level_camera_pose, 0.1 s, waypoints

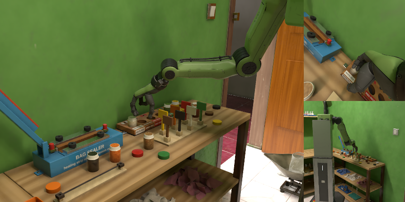R -32 423 1149, -1 100 1, -89 -1 46, 50, tips 15 14 124, 24 79 125, 6 79 125, -10 40 66. Base. Camera 1320, 0 30 95, 100 -1 0
R492606537499600501411499546050t500500500i500500500m500500500r500500500 B500500500

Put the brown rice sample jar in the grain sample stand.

R496608520500600500404500528050
